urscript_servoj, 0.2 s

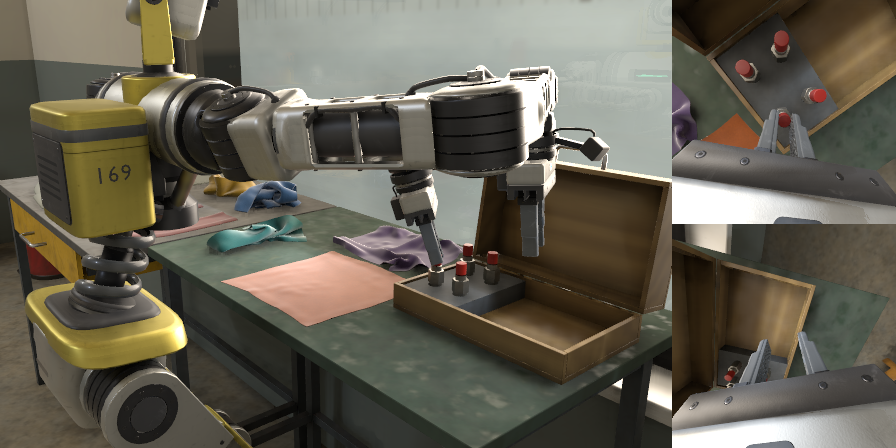R joints 114 76 -109 107 -89 92 -86, 400 -396 928, 3 -8 -100, -90 -44 1, 39. L joints 83 -13 -90 72 72 -75 37, 419 -196 854, 20 -23 -95, -76 -65 0, 16. Torso joints 341. Base. Camera -343 -896 1207, 59 76 -28, 78 -62 -1
servoj([1.9829, 1.3311, -1.9107, 1.8745, -1.5510, 1.6128, -1.4990]) # right
rq_move(164) # right
servoj([1.4423, -0.2217, -1.5723, 1.2625, 1.2587, -1.3072, 0.6525]) # left
rq_move(218) # left
set_torso([0.341])
set_base([0.000, 0.000, 0.0000])

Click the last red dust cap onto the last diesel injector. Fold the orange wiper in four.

rq_move(181) # left
set_base([0.000, 0.000, 0.0001])
